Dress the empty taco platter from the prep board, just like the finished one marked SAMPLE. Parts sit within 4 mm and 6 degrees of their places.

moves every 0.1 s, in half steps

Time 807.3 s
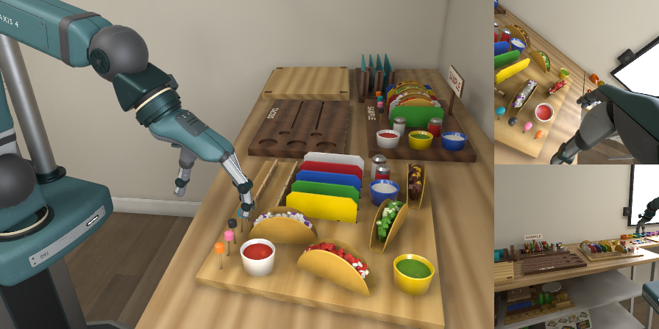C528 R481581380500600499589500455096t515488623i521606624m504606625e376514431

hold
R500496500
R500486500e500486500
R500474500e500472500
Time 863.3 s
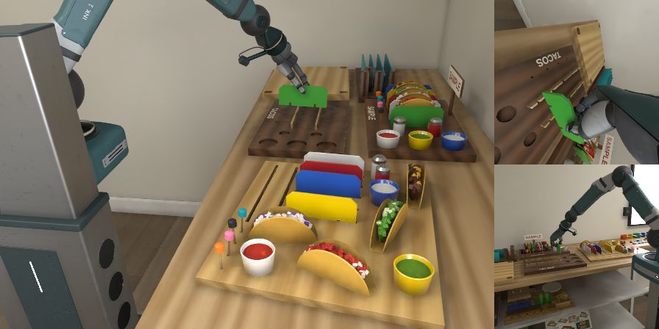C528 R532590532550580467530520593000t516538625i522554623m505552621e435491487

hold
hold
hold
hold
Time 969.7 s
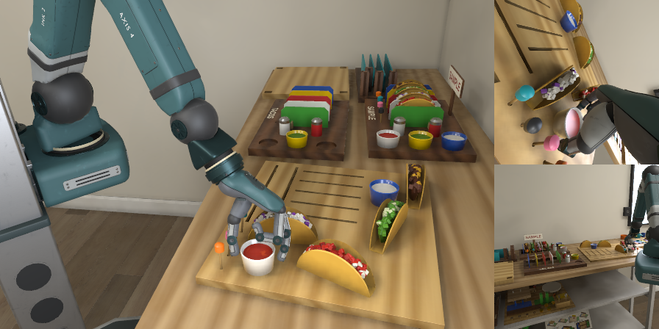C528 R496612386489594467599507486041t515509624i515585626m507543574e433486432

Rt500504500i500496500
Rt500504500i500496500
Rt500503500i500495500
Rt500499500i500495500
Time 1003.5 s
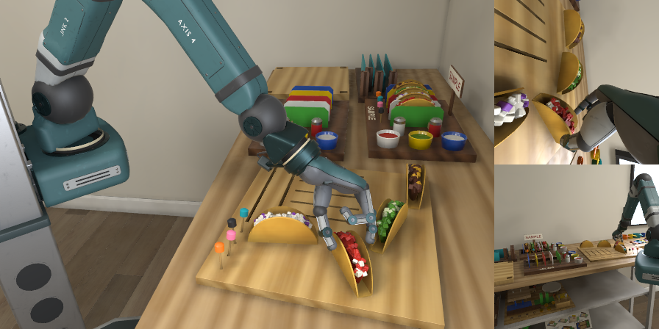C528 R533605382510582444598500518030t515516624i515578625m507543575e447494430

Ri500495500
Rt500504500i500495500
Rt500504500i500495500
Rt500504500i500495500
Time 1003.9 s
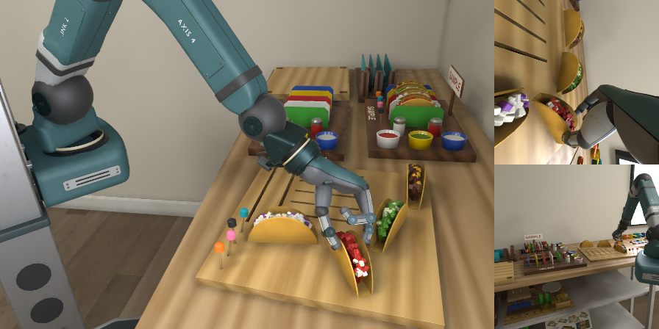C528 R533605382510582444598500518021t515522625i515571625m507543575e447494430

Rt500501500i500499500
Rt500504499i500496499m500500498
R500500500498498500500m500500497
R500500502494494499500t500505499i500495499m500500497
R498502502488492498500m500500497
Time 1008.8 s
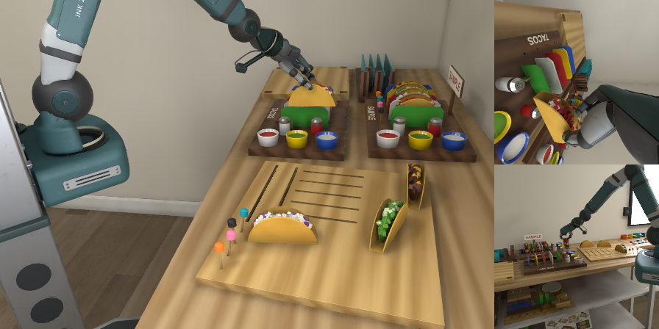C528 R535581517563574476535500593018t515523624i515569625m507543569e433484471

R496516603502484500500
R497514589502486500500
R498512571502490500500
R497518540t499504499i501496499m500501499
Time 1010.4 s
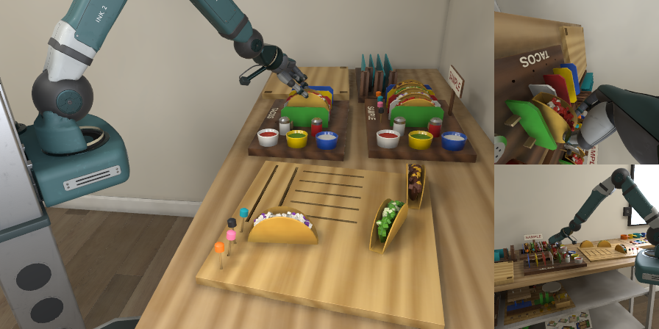C528 R535593538565574485527496596018t514523624i515569625m507544568e443493482

R500526500
R500516500
R498510500
hold
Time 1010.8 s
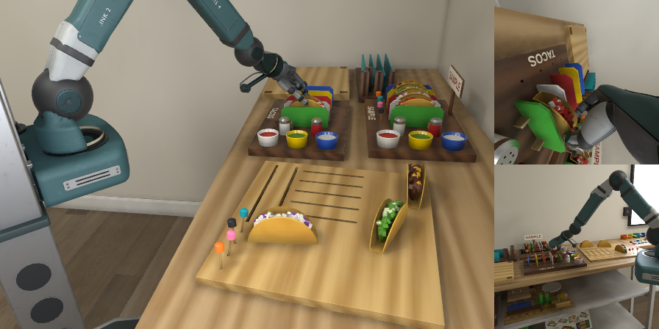C528 R535599538565574485527496596018t514523624i515569625m507544568e445495483

R500502500
Rt501504500
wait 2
Rt501502500i500498500
Rt500500499i500499500
Rt500498500i500502500
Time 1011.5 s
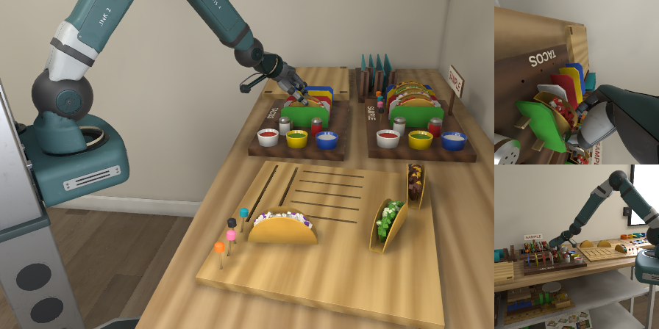C528 R535599538565574485527496596019t514523624i515570625m507544568e445495483

hold
Rt500499500
hold
R500496500
R500492500
R500484500
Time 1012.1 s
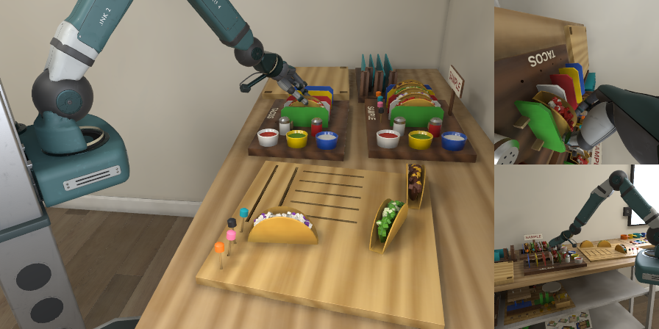C528 R535598538565574485527496596021t514521624i515571625m507544568e444495483

R500476500
R498476486500502502500
R499480459501508504500t501500500m500500503
R498484431501514504500i500501500m500499505
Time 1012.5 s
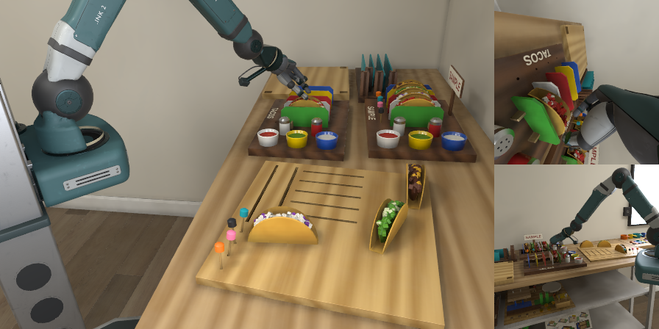C528 R534594534564575483530496595021t514521624i515571625m507544569e442492480

R498482408503518507500
R498482396503522509500m499500503
R498484392503524509500
R501486391503524507500
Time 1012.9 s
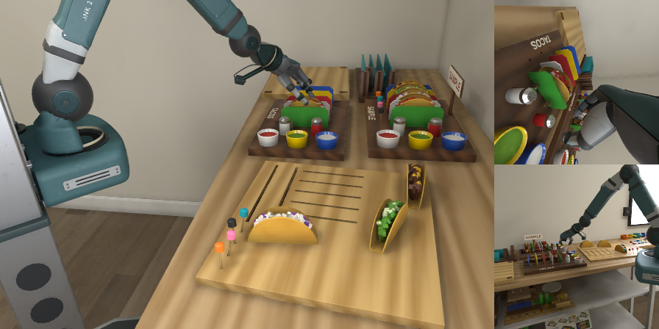C528 R533590513556579476545496589022t514521624i515572625m506544573e436486471

R501488391503524507500t501500500m500500501
R499492388503526509500
R499496386503528509500
R499498386503528507500
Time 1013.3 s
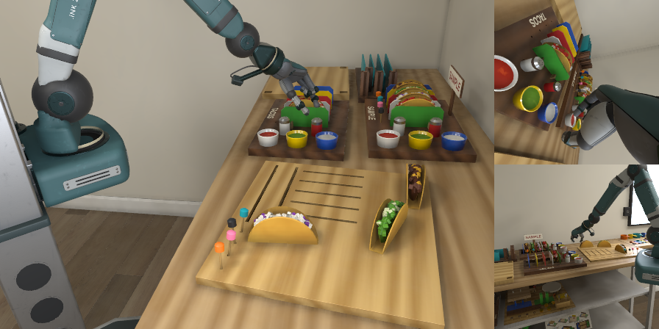C528 R532588489546583468562496579022t515521624i515573625m506543574e432483463

R499498386503528507500
R499500386503528507500
R499500386505530505500
R499502386505530505500
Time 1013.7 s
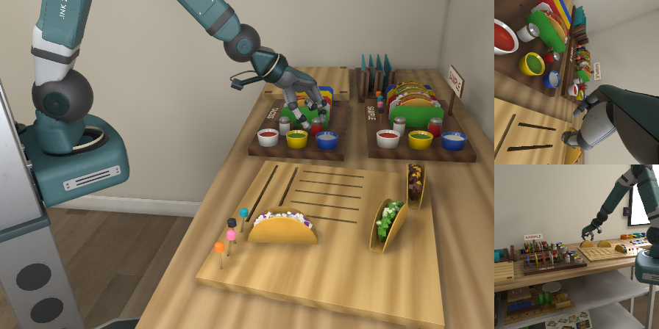C528 R531588465535586462577497563022t515521624i515573625m506543574e429481457

R499504386503530507500
R499508386505530507500
R499516386505530505500
R497524386503530505500
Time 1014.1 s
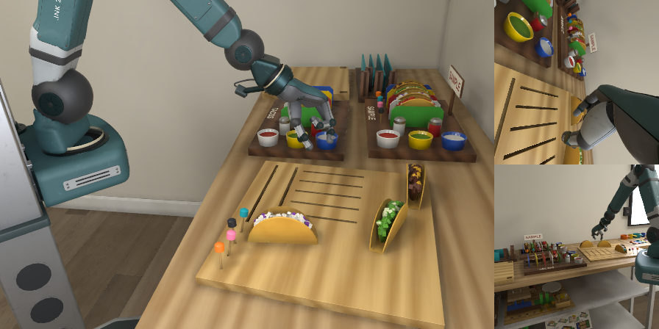C528 R530590445523589460588498547022t515521624i515573625m506543574e431482452

R497528386503528505500
R498532392503528505500
R499536400506526503500
R498534416504522503500
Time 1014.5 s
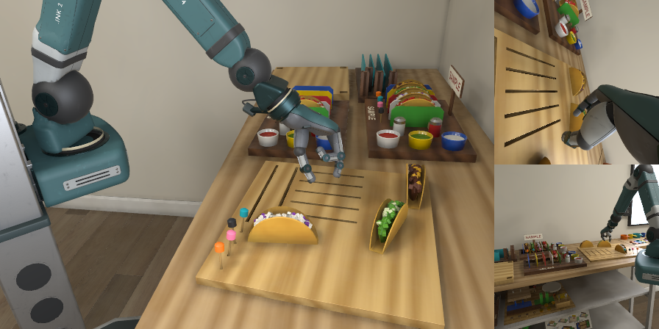C528 R529598419510591460597500525022t515521624i515573625m506543574e437485445

R496526438502514502500
R498514463500508500500
R499506484
hold
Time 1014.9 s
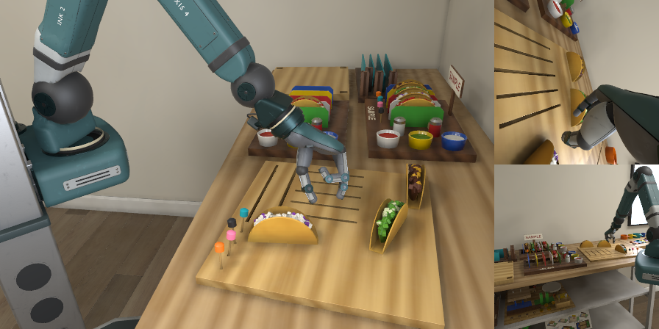C528 R528601411507592461598500518022t515521624i515573625m506543574e440487441

hold
hold
R500516498t500494500i500506500
R501534496500502500500
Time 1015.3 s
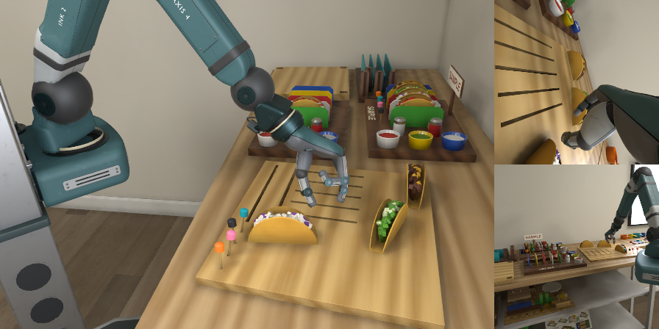C528 R528604410507592460598500517026t515519624i515576625m506543574e441488441

R503552494
R501560494
R498546486500504500500
R496524475500506500500
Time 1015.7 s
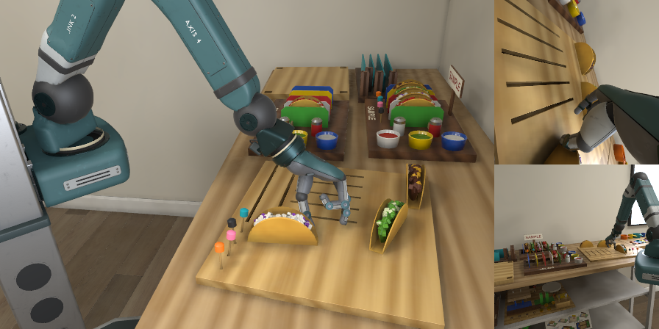C528 R528614407506592461599500515030t515516624i515579625m506543574e448493438

R495508461500508500500
R495502448500510500500
R489500445500512500500
R483500444500512500500
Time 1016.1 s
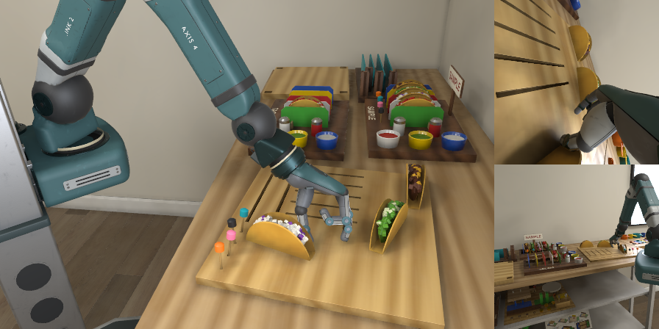C528 R526615397503592460600500507030t515516624i515579625m506543574e449494433

R479498448500512500500
R474500449500512500500
R468500452500512500500
R461500455500510500500
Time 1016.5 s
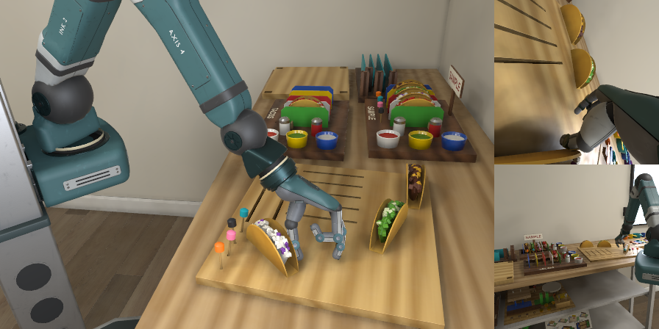C528 R520615386499592461600500498030t515516624i515579625m506543574e447494429

R458498460498510500500
R455500464500510500500
R458500471500510500500
R469500478500506500500
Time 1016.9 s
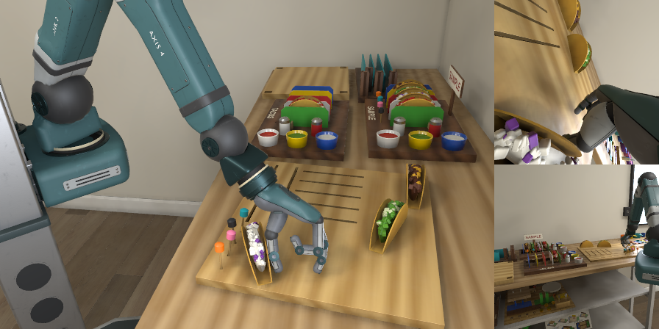C528 R511615380496592460600500491030t515516624i515579625m506543574e443493427

R498500489
R525496498500496500500
R524474500498494502500
R508448501496494501500
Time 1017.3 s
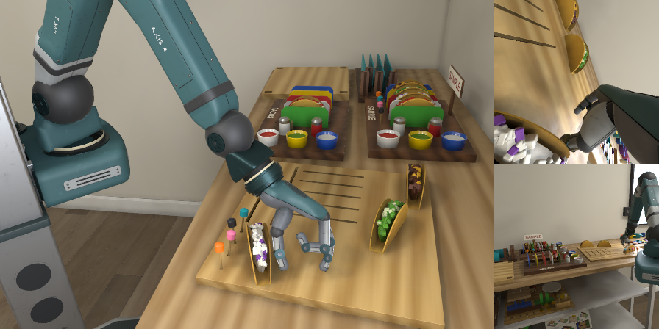C528 R515611379497591459600501493030t515516624i515579625m506543574e442492427

R493428505494494499500
R484424511492494499500
R461448528492492501500
R436478544490490500500
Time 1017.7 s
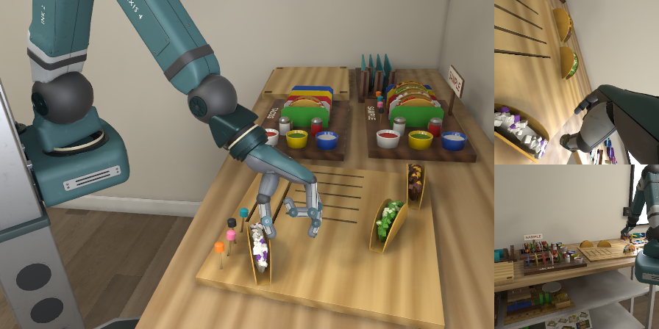C528 R508598383500589454600500499030t515516624i515579625m506543574e432485434

R429496547490490500500
R436500542492492501500
R452502530494494501500
R468502519496496501500
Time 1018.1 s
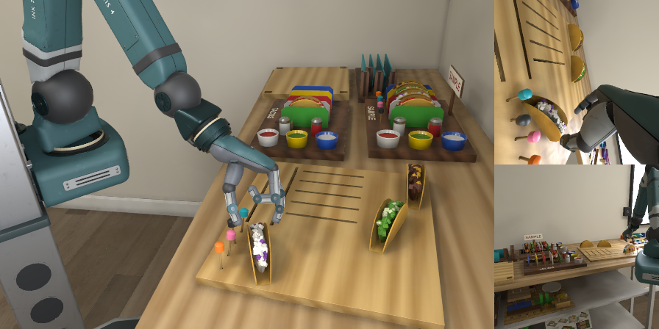C528 R496598391503585448600500505030t515516624i515579625m506543574e422480441

R486500510
R498500502
hold
hold
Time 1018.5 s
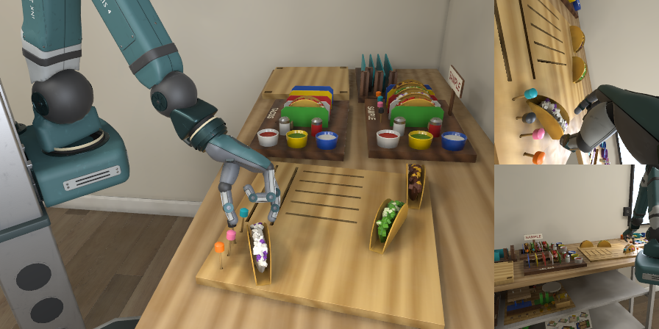C528 R495598392503585448600500505030t515516624i515579625m506543574e421480441

R509500497498498500500
R515502494496496499500
R511510494
R504518499
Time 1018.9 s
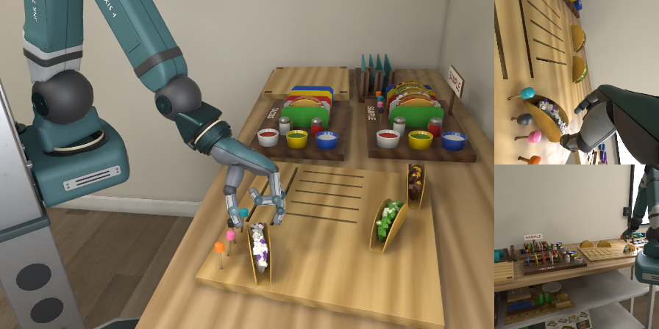C528 R497599391504584446600500507030t515516624i515579625m506543574e423480440

R500524500
R500526500
R500522500
R500514500
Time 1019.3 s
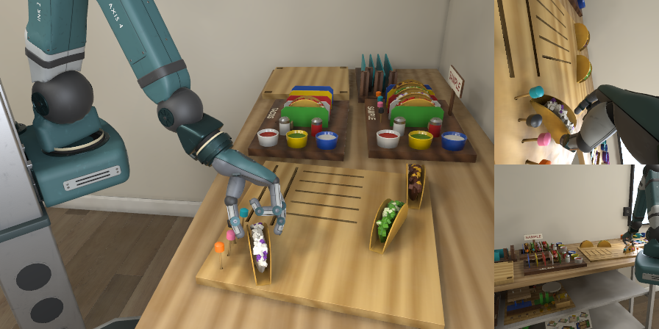C528 R497604391504584446600500507030t515516624i515579625m506543574e427482438

R500508502
hold
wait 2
Rt500506500i500495500
hold
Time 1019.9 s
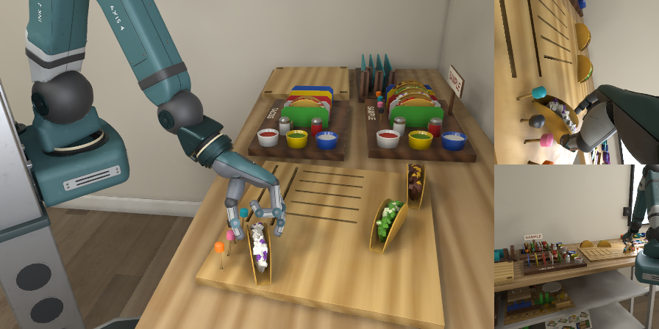C528 R497605391504584447600500507030t515516624i515578625m506543574e428483437

Rt500506500
Rt500504500i500496500
Rt500503500i500496500
Rt500503500i500496500
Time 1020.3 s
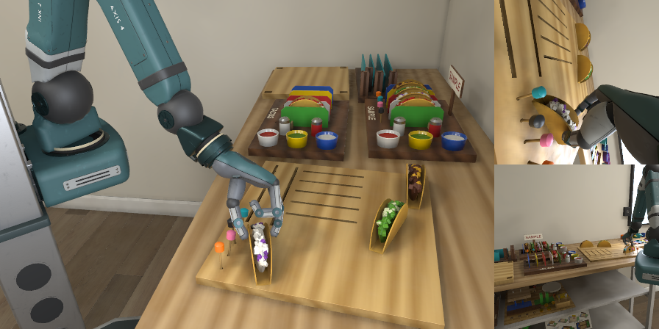C528 R497605391504584447600500507020t515523624i516572625m506543574e428483437

Rt500504500i500496500
Rt499500500i499500500
Rt500503499i500497499m500500498
Rm500500497
R500500500498498500500t500504499i500495499m500500497
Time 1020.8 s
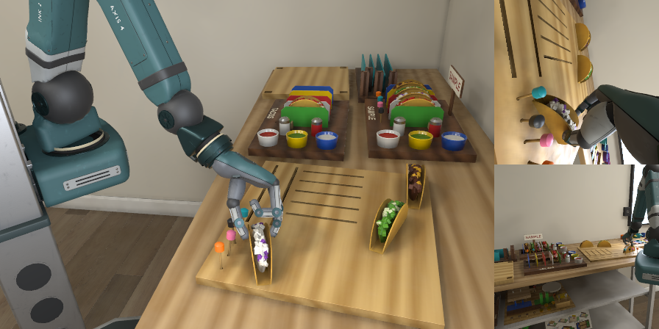C528 R497605391504584447600500507018t515524624i515570625m506544573e428483437

R498500500496496499500m500500497
R498500502492494501500m500500497
R498500502488490500500
R500502502486490498500
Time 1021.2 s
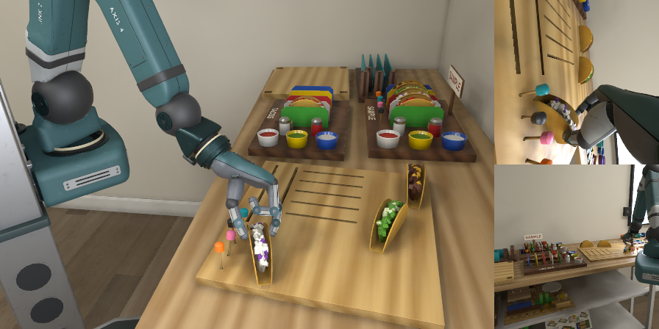C528 R497605391507581442599500512018t515524624i515570625m506544569e429483437

R500502502484490497500
R498502502486490498500
R498502502490494498500
R500498502494496499500
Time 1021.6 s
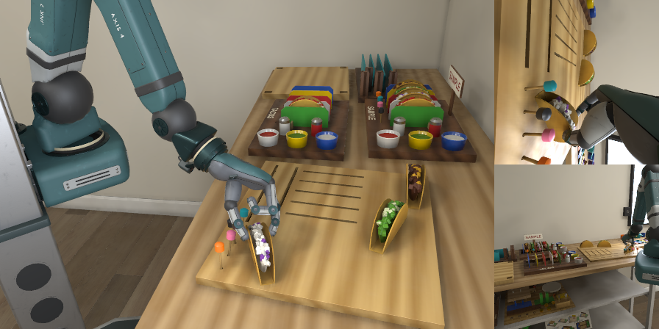C528 R497605391512575435598500518018t515524624i515570625m506544569e430484436

R500492500
R500486500
R500480500
R500472500
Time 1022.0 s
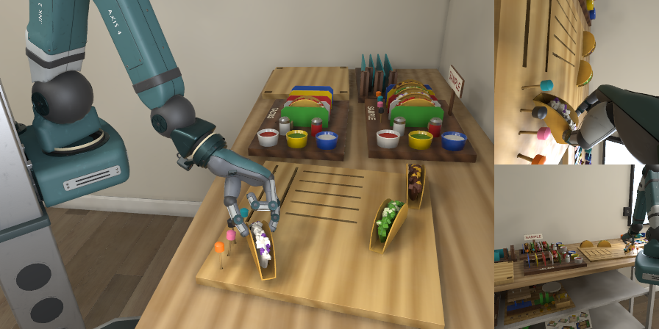C528 R497602391513574434598500519018t515524624i515570625m506544569e428482438

R500466500
R500468500
R500476500
R500484500
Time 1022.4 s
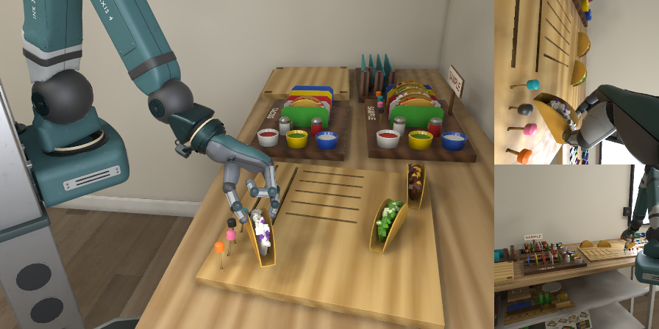C528 R497596391513574434598500519018t515524624i515570625m506544569e422480441

hold
hold
hold
R500482500
